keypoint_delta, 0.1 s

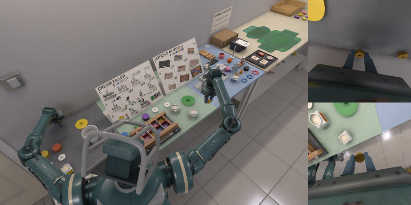R 301 885 820, 0 100 0, 90 0 43, 28. L -713 1015 794, -26 88 39, -83 0 -55, 28. Base. Camera 1056, -3 73 68, 100 5 0

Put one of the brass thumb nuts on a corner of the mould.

R472506500515500495486500506 L506457494507500504492500494 B500500500
